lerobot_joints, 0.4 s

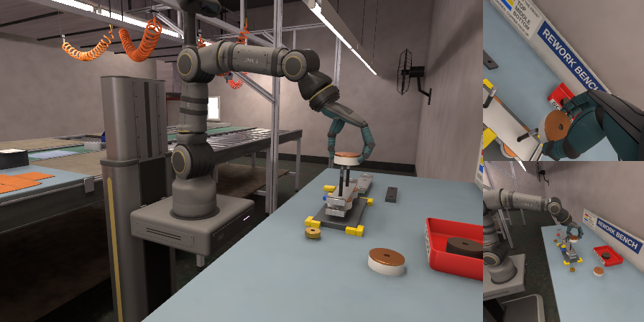R joints 16 -3 6 103 9 43 -14, 495 -43 151, 1 0 -100, 100 0 1, 43, tips 13 8 104, 18 64 105, 3 63 105. Torso joints 424. Base. Camera 582 -698 258, -45 87 -19, 89 46 0
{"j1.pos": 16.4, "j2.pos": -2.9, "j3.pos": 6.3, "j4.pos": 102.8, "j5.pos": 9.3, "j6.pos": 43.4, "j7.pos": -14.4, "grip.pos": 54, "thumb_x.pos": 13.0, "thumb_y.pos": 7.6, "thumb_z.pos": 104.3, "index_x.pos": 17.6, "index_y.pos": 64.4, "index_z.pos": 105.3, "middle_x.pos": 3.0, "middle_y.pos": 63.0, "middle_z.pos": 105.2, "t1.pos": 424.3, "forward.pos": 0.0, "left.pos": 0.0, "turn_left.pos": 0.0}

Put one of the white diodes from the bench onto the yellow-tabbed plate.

{"j1.pos": 15.2, "j2.pos": -5.9, "j3.pos": 7.7, "j4.pos": 106.6, "j5.pos": 8.0, "j6.pos": 42.5, "j7.pos": -11.3, "grip.pos": 36, "thumb_x.pos": 13.9, "thumb_y.pos": 28.1, "thumb_z.pos": 101.4, "index_x.pos": 17.1, "index_y.pos": 52.0, "index_z.pos": 102.3, "middle_x.pos": 3.4, "middle_y.pos": 54.7, "middle_z.pos": 103.1, "t1.pos": 424.4, "forward.pos": 0.0, "left.pos": 0.0, "turn_left.pos": 0.0}
